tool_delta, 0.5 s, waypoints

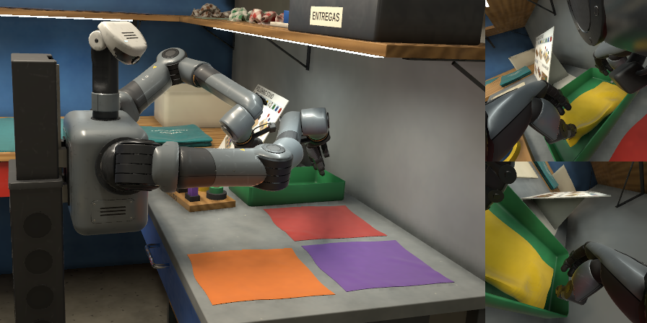R 254 456 1800, 35 92 20, -10 -17 98, 29, tips 17 24 124, 26 69 125, 6 69 125, -13 40 67. L 82 456 1735, 35 93 12, -2 13 -99, 28, tips 17 -24 124, 26 -69 125, 6 -69 125, -13 -41 67. Base. Camera 549, 1 24 97, 100 -5 0

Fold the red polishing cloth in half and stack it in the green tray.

R491497486500500500499t500499500i500500500m500500500r500500500 L510503485500500500501t500500500i500500500m500500500r500500499 B500500500
